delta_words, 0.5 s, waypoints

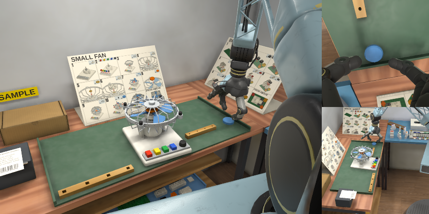R 298 511 931, -2 100 7, -32 -8 94, 54, tips 0 -40 163, 30 125 156, 0 38 165, -30 125 157. Camera 566, 1 46 89, 100 -1 0

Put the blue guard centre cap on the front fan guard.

R right 2 down 34 tipaway 0 open 1t500501498i500500500m500499499r500500500
